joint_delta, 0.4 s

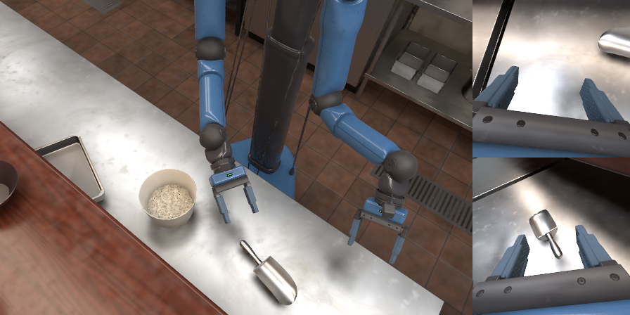R joints -41 18 72 37 -31 138, 525 270 150, 44 80 -41, 88 -48 1, 71. L joints 60 4 109 25 -78 121, 401 592 174, 62 26 -74, 7 -96 -28, 94. Torso joints 817. Camera 896 477 1037, -47 -31 -83, -61 79 6

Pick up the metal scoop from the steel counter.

R500500501500500500500 L501499502501499500500 T457
